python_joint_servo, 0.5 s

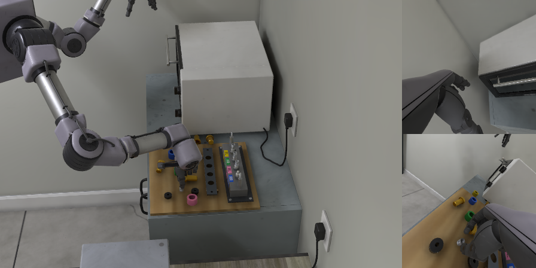R joints -13 59 94 93 -61 -69, 363 -477 39, -1 0 -100, 50 87 0, 9, tips 15 29 124, 22 64 126, 5 43 74, -11 40 66, -27 38 60. L joints 44 -13 97 -14 -103 -2, 617 192 328, 0 0 -100, -100 0 0, 96, tips 15 12 123, 26 -105 124, 5 -106 125, -16 -106 122, -40 -102 103. Torso joints 697. Base. Camera -442 -1766 1354, 45 66 -59, 82 -57 0
right.servo_j([-0.234, 1.021, 1.642, 1.619, -1.072, -1.198])
right.gripper.move(0.009)
right.move_thumb(0.015, 0.029, 0.124)
right.move_index(0.022, 0.064, 0.126)
right.move_middle(0.005, 0.043, 0.074)
right.move_ring(-0.011, 0.040, 0.066)
right.move_little(-0.027, 0.038, 0.060)
left.servo_j([0.760, -0.235, 1.688, -0.240, -1.799, -0.028])
left.gripper.move(0.096)
left.move_thumb(0.015, 0.012, 0.123)
left.move_index(0.026, -0.105, 0.124)
left.move_middle(0.005, -0.106, 0.125)
left.move_ring(-0.016, -0.106, 0.122)
left.move_little(-0.040, -0.102, 0.103)
torso.move(0.697)
base.move(0.000, 0.000, 0.000)

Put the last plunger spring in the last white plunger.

right.servo_j([-0.194, 0.950, 1.581, 1.568, -1.108, -1.241])
right.gripper.move(0.001)
right.move_thumb(0.015, 0.034, 0.124)
right.move_index(0.021, 0.058, 0.126)
right.move_ring(-0.012, 0.040, 0.065)
